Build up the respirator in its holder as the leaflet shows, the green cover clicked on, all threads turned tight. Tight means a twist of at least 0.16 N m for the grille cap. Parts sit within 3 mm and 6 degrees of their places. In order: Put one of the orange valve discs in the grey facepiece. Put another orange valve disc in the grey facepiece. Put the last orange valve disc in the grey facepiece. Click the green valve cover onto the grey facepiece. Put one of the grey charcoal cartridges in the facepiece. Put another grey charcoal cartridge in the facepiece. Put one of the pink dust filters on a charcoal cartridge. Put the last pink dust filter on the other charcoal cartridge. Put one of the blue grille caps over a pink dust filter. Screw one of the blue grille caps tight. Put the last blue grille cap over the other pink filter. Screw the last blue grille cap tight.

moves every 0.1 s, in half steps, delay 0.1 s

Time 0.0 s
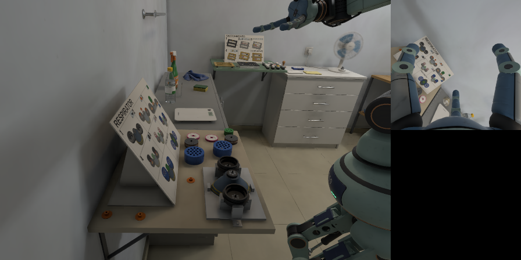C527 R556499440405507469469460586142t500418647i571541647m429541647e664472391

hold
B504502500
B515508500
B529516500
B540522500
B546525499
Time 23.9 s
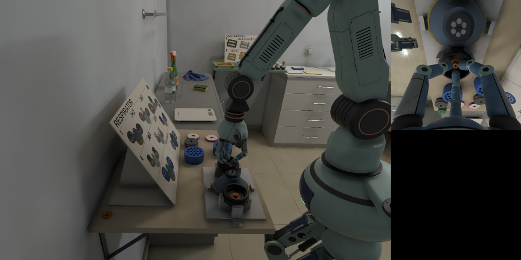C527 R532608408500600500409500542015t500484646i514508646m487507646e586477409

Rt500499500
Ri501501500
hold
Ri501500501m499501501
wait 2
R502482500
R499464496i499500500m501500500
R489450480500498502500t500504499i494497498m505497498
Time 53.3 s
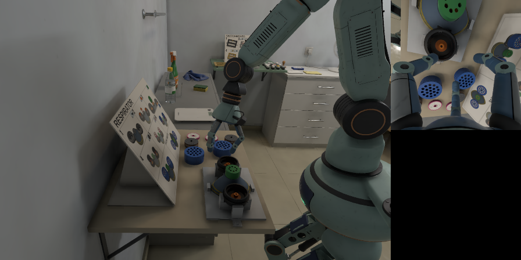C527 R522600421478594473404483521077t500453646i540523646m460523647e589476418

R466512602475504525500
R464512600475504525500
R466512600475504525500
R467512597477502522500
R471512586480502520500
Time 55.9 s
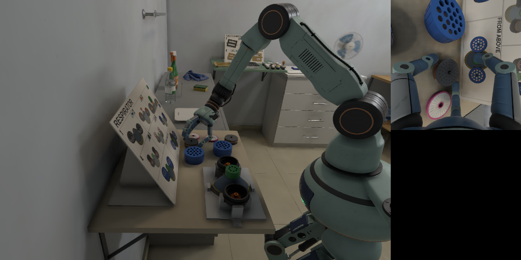C527 R499616455448566446415462536077t500453646i540523646m460523647e567504452

hold
Rt500505500i496498500m504497500
Rt500500501i499499500m501500500
Rt500504499i494497499m506497499
Rt500502500i498498500m503499500
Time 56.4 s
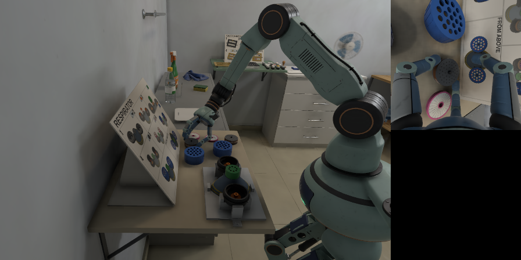C527 R499616455448566446415462536067t500458647i536521646m464521646e567504452

Rt500506499i494496499m506496499
Rt500510498i489494497m511492497
Rt500512497i486492496m515490496
Rt500509498i493496498m510492497
Rt500508499i499500501m507491499
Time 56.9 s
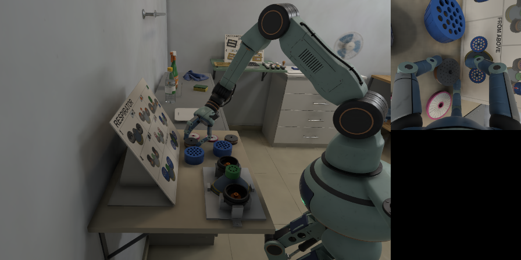C527 R499616455448566446415462536052t500462646i522513643m470522646e567504452

Rt500506499i505503502m502491499
Rt500504500i506503502m501492500
R500498500t500503500i506503502m500494500
R500490500t500502500i505503501
R500480498m502497500
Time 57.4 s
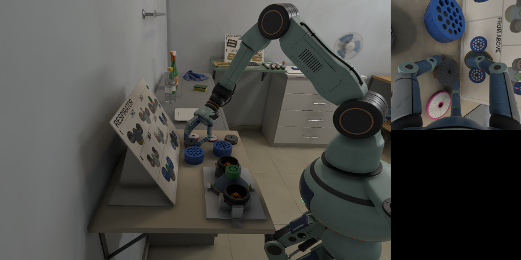C527 R499615455448566446415462536059t500460647i529516646m466520647e567504452

R503466489500498500500i503502500
R508454475500494500500m502498499
R516450450500490500500t500502499
R524452426500486500500
R530460408500484500500t500502500
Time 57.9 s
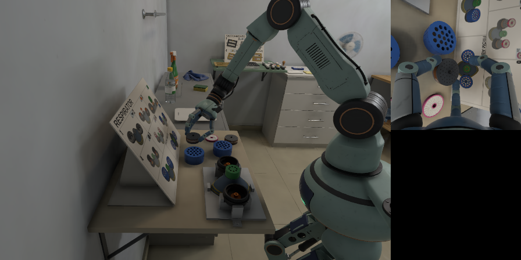C527 R502605447450566443413462532062t500460647i532519646m465521647e571496446

R532468401500484498500
R532472399498482499500t500503500i499499500m504497499
R534472398498480500500m503497499
R533472396500482500500i500500501
R533474396500482500500i501501500m502498500
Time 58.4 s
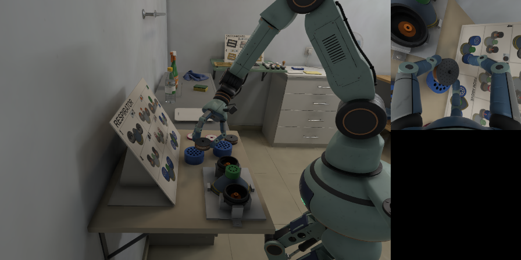C527 R511596419460566436409462518062t500460647i532518646m466520646e577485431

R533474396498480499500t500502499
R532474399498482499500m501498500
R532476399500482500500
R532482399500484500500t500502500
R530492408498486500500t500503500i499499500m504496499
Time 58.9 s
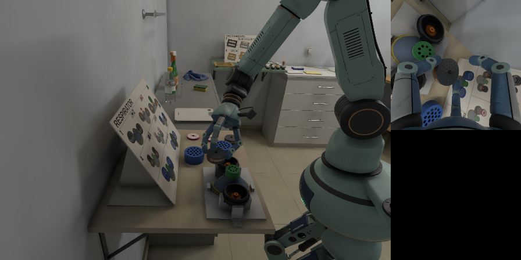C527 R520589391471566431408462502063t500460646i533519646m465521647e586478418

R526506425498488500500t500504500i498498500m505496499
R516518450498492499500
R508524473500494498500t500503499i499500500m503497499
R502516491i500501500
Ri501501500
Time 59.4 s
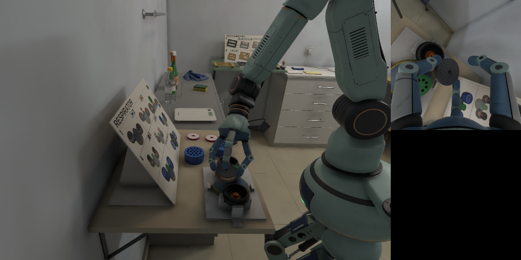C527 R525592376478566428407463495061t500460647i531518646m466521646e585477413

R500500500t500502500m502497500
hold
Ri501501500m501498500
hold
hold
R514500490498500500500
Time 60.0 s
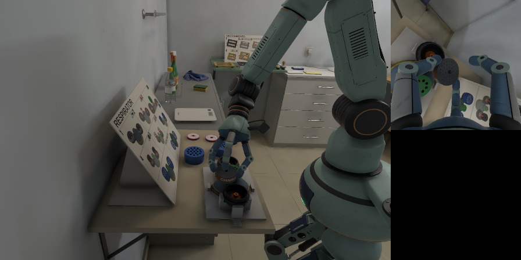C527 R525593376477566428407463495063t500460647i532519646m465521647e585477414

R527502478496500501500
R535510475494500501500
R533522475
R521530484
R507530494498500499500
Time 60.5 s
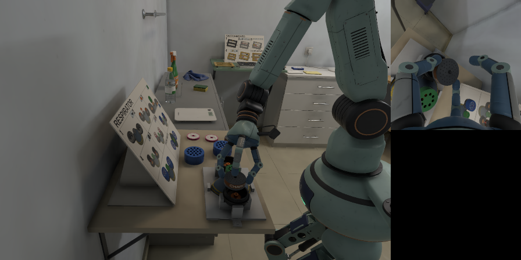C527 R532596370477563426408462496063t500460647i532519646m465521647e584478413

R500524500
R499518502
R500516500
R502512500
R500508500
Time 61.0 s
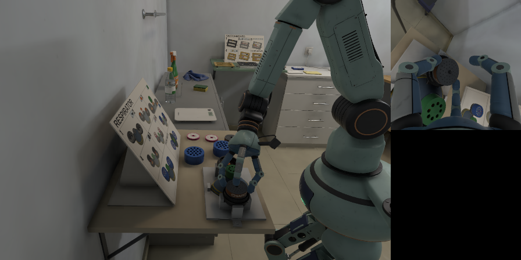C527 R532601370477563425408462497063t500460647i532519646m465521647e578481413

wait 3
Rt500501500m501499500
R500500500t500501500m501500500
Rt500498500i502501500m498501500
Rt500495500i504502500m496502500
Rt500495500i505503500m495502500
Rm497501500
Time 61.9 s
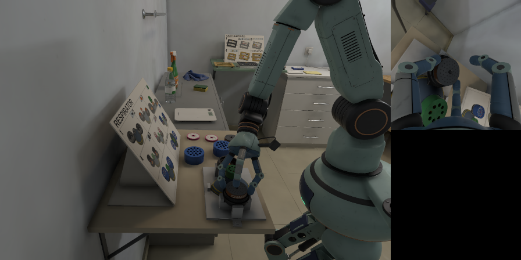C527 R532602370477563426408462497066t500458647i534520646m464522647e578481413

Ri503502500
Rm499499500
hold
Ri501500501
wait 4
R500482500
R501462504500502502500t500498500i502501500m498501500
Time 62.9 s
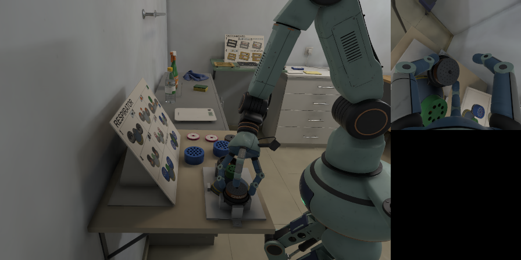C527 R532602370477563426408462497074t500455647i539522647m461522647e579480413

R506450525500508500500
R511448551502514500500
R516456578502518500500
R521470596500520498500
R519480605501524498500
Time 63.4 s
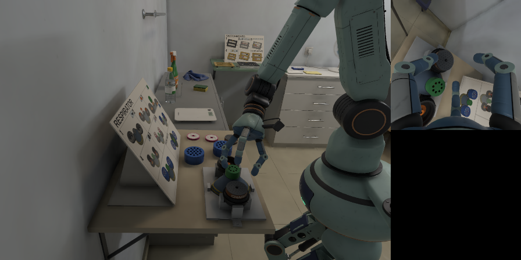C527 R535590380470563429408462505077t500453647i540523647m460523647e594474414

R519488607503524497500
R522490608501524498500
R522492608502526500500
R519492607504526499500
R522490608503528497500
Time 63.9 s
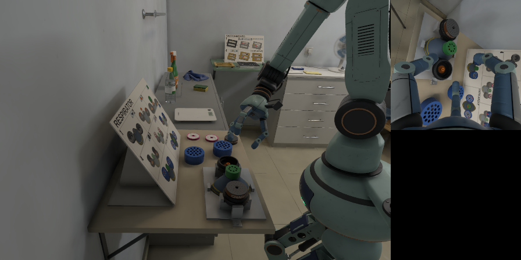C527 R541585413453564439412463528078t500453647i540523647m459523647e602472417

R522490608503528497500
R520492609503528497500
R520492609501528498500
R520492610502526500500
R520498609504526499500
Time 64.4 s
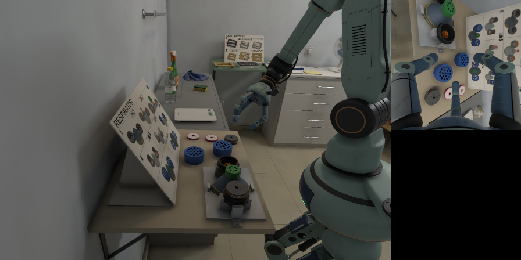C527 R546583440442566453420464548078t500453647i540523647m459523647e604472421

R519510607503526497500
R518538594501524498500
R514564579502524500500
R510576553504522499500
R505578528503516497500
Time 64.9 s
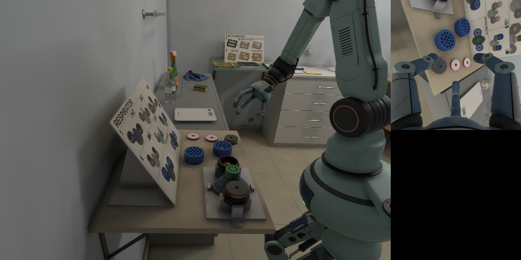C527 R551590466433567468432464564078t500453647i540523647m459523647e601477437

R502564510501512498500
R500544502501508498500
R502522500502504500500
hold
R500500500
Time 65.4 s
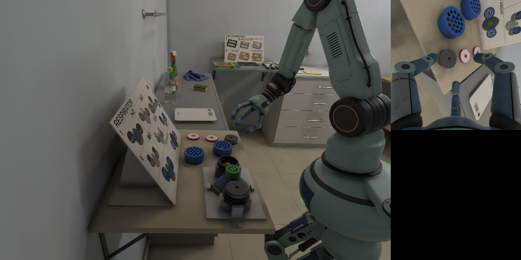C527 R552604470431568475439463570078t500453647i540523647m459523647e598482448

hold
hold
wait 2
R486506493
R472512487
R469520485
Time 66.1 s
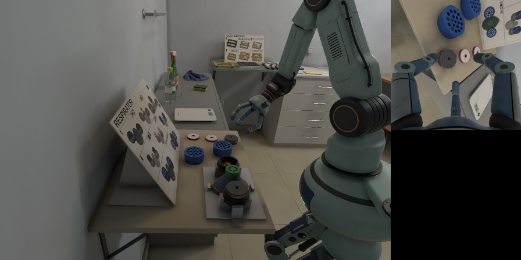C527 R550604470431568475439463570078t500453647i540523647m459523647e597483448

R472528487
R473536490
R475542492
R484532494
R493518496
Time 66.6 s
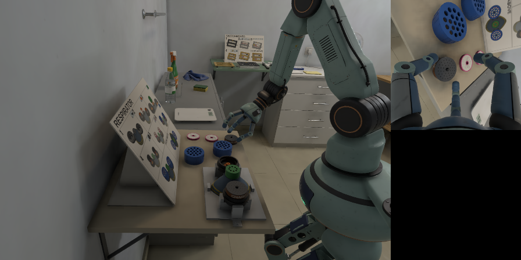C527 R542614466431568475438463570078t500453647i540523647m459523647e589489454

R498508499
hold
hold
Rt500505500i496497500m504498500
hold
Rt500505500i495497500m504498500
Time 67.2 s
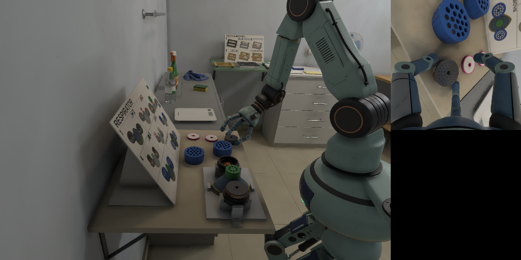C527 R541615466431568476439463570076t500454647i540523647m460523647e589490454

Rt500501500i499500500m501500500
Rt500505499i494497499m506497499
Rt500502500i498499500m503498500
Rt500506499i493496499m506496499
Rt500510498i489494497m511493497
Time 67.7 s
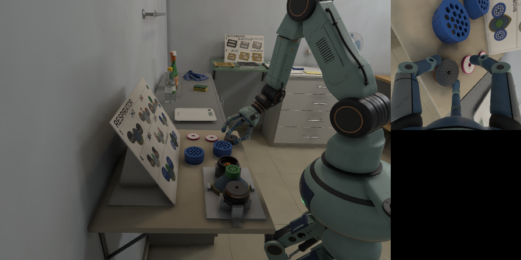C527 R541615466431568476439463570064t500459647i534519647m465521647e589490454

Ri489494497m512492497
Rt500509498i494496498m509492498
Rt500506499i501500501m504492499
Rt500505499i504502501m502492499
Rt500504500i505503502m501493500
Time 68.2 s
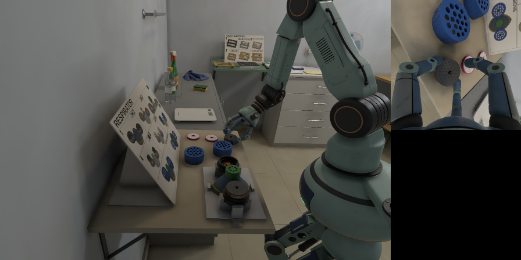C527 R541615466431568476439463570055t500461647i525514645m467522646e589490454

R500498500t500503500i505503502m501495500
R500490500i504503501m501496500
R500482500t500503499
R499470494500496500500i502501500m502497499
R496460483500490500500t500502499
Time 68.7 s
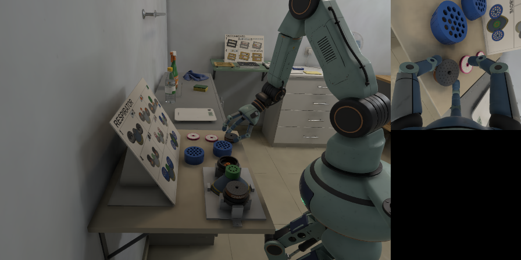C527 R541613466431568475438463570061t500461647i530518646m465521647e590488453

R488454460500482500500
R480456437500476500500
R476460422500470500500i501501500m502498500
R473466410498466500500
R470472407498464500500
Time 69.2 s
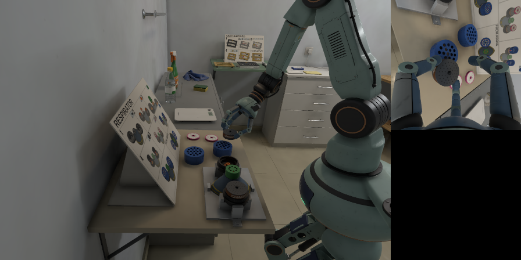C527 R537601450438569462425463555062t500461647i531518646m464521647e592481440

R469476405498464500500t500502500
R471476402500466500500
R472478406500468500500
R474480416498472500500
R478482429498476500500
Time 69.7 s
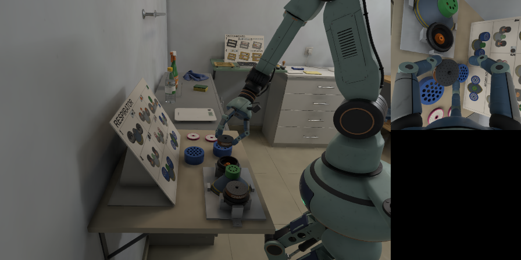C527 R529595424454569445411464529063t500461647i532519646m464521647e591477427

R483486449498484500500
R489492466498490500500
R496496483
hold
hold
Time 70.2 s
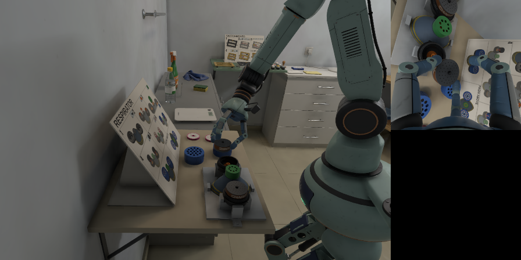C527 R526592413460569439409464519063t500461647i532519646m464521647e590476423

hold
hold
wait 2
R509500485
R519502468
R523512461502500501500
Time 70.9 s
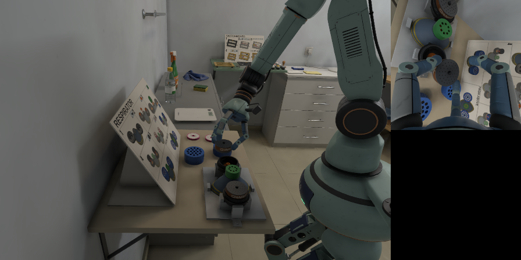C527 R527592411460568439409464520063t500461647i532519646m464521647e590476422

R522522465
R513528480
R505530495
R500524500
R500518500
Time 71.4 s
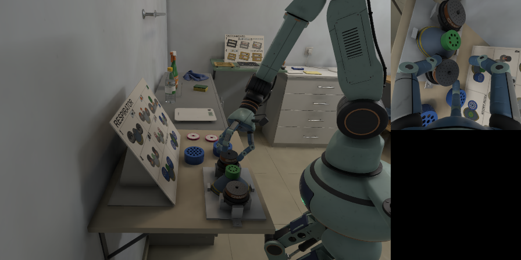C527 R531599405459569440409463519063t500461647i532519646m464521647e589477422

R500516500
R500514500
R500508500
hold
hold
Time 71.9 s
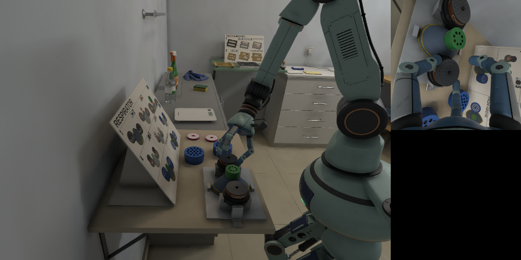C527 R531602405459569440409463519063t500461647i532519646m465522647e585479424

Rt500501500m501499500
Rt500499500m500499500
Rt500497500i502501500m498501500
Rt500495500i504502500m496502500
Rt500495500i505503500m495502500
Ri505503500m497501500
Rm499499500
hold
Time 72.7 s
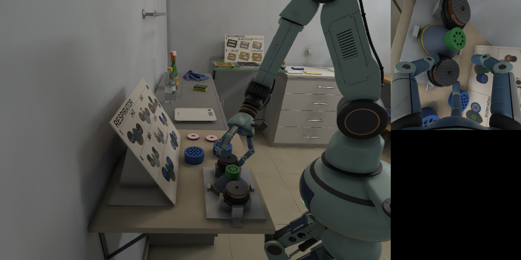C527 R531602405459569440409463519073t500455647i537521646m460524647e585479424

hold
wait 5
R500482500
R499464504500502500500t500499500i502501501m499500500
R502456531500510500500
R501462560498520500500i502501500
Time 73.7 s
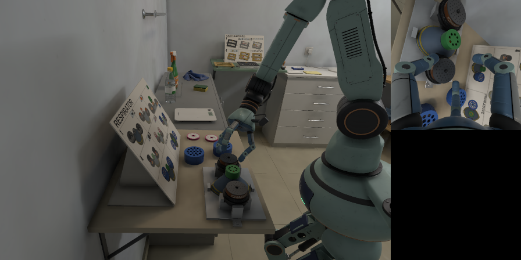C527 R531597406458569441409463521075t500454647i539523647m460523647e589477422

R500482587498528500500
R502502603500532500500
R501516607500536502500
R501522607499538502500
R503524607498538500500
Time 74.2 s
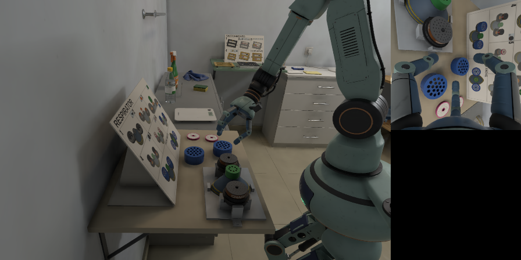C527 R531595432442568454420463546077t500454647i540523647m460523647e593476426

R503524607500538500500
R502524605500536500500
R500524605500534500500
R500522595500532500500
R501518582502526500500
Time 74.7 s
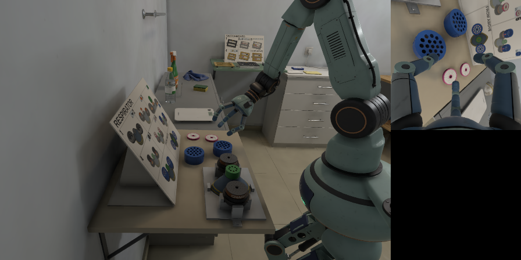C527 R531601462430567475439463571077t500454647i540523647m460523647e591481440

R501514560502518500500
R500510539500512502500
R499504521
R500502506502502500500
hold
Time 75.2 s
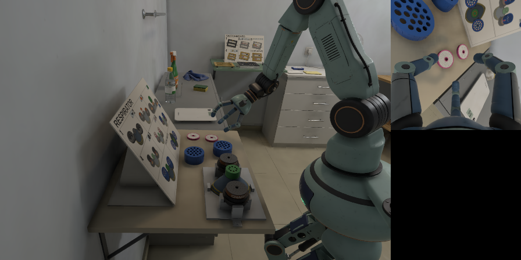C527 R531604474427566484449463577077t500454647i540523647m460523647e590485447

hold
hold
hold
hold
R489508497
R475520492
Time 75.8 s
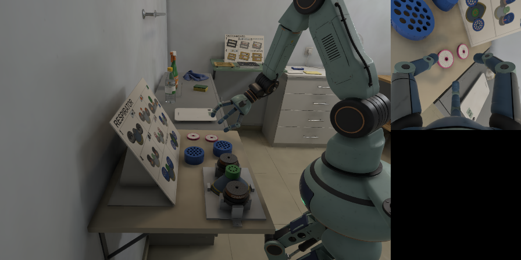C527 R531604474427567484449463577077t500454647i540523647m460523647e590485447

R464538489
R460548488
R467548492
R480540495
R489526497
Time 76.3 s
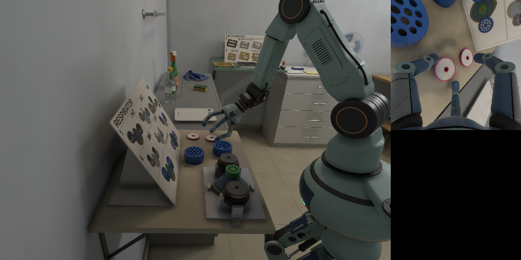C527 R522615472427567484448463577077t500454647i540523647m460523647e582492451

R495516497
Rt500499500
R498508500t500505500i496498500m504497500
hold
Ri496498500m504496500
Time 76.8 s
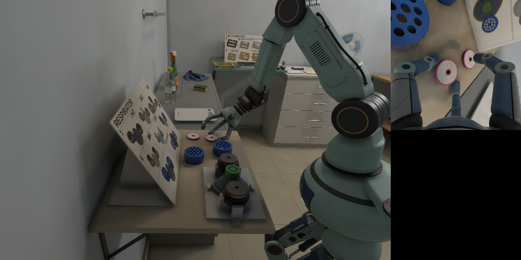C527 R521618471427567484449463577071t500458646i539523647m463523647e579494453

Rt500500501i499499500m500498500
Rt500504500i494496499m505495499
Rt500508499i489493498m511492497
Rt500510498i486492497m514490496
Rt500507498i493496498m510492497
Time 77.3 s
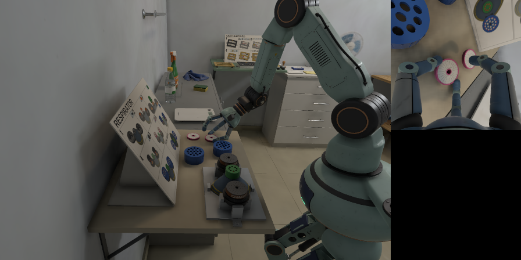C527 R521618471427567484449463577059t500462646i530517645m467522646e579495453

Rt500507499i498499500m507491499
Rt500505499i504502501m503491499
Rt500504500i505503502m501492500
Rt500502500i505503501m501493499
Ri504503501m502494499
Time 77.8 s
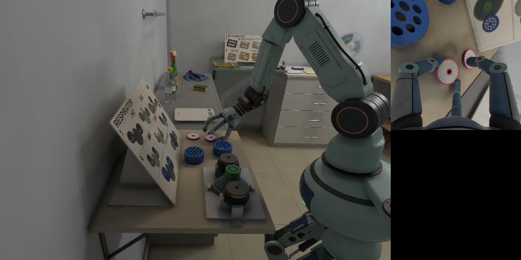C527 R521618471427567484449463577058t500463646i528516645m466522647e579495453

R498498500t500501500i504502500m502495499
R500490500
R500474498500498500500i502501501m502496500
R500458494500492500500m502497500
R501446481500486500500t500502500m502498500
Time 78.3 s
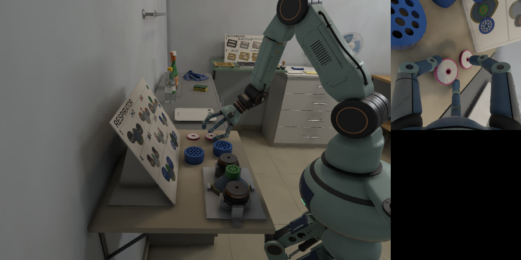C527 R521614471428567483448463577063t500461647i533519646m465521647e580493451

R501438463500482500500i501501500
R501440438500478500500
R502450419500472500500
R505466408500470500500
R504476402498470500500
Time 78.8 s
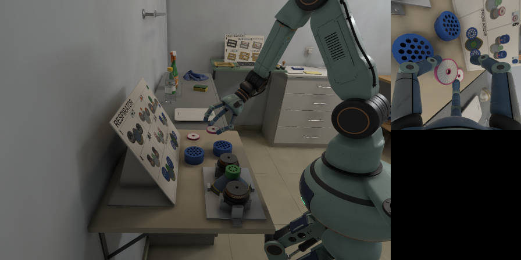C527 R521599455433567469433462564064t500461647i534520647m465521647e587483439

R503482400498468500500
R503484398500466500500
R503484398500466500500
R503484398498466500500
R503484398498466500500
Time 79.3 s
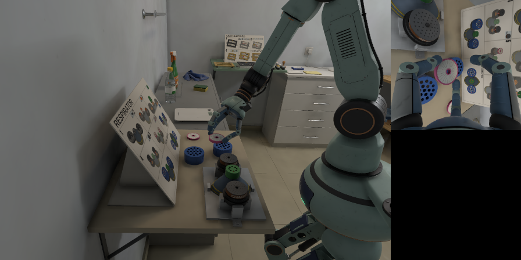C527 R522594427445567450417462541064t500461647i534520647m465521647e589478428

R503486400498466500500
R503484398498468500500
R502484396498468499500
R503486398500470500500
R503490398500472500500
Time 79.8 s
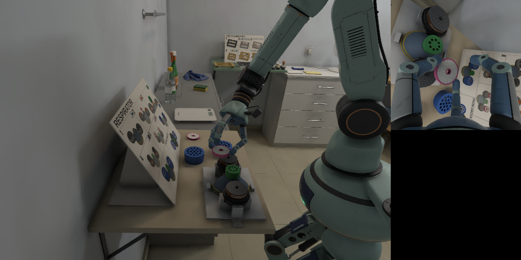C527 R524590398462567436408463515064t500461647i534520647m465521647e591476419

R502498404498474500500
R502508419498478500500
R500518442498484500500
R500526467498488500500
R500522485
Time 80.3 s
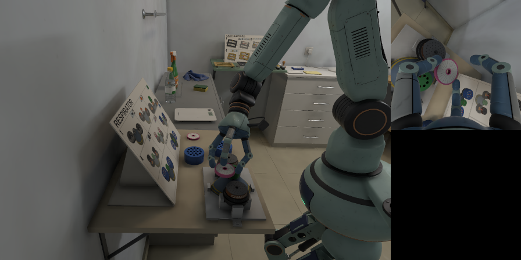C527 R525593377476567429407462495064t500461647i534520647m465521647e585477414

R500510498500498500500
R500502500
hold
hold
hold
hold
